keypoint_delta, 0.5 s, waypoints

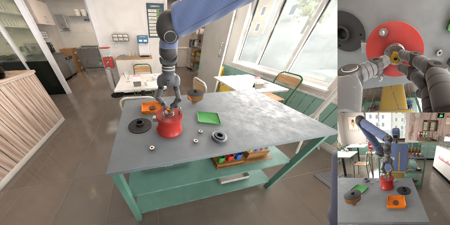R -1 317 528, 0 100 0, 100 0 -3, 14, tips 0 -19 176, 15 17 178, -15 18 178. Camera 1336, 0 57 82, 100 0 0

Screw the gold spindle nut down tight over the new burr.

R501500498515501474484501523t500503500i500497500m500497500
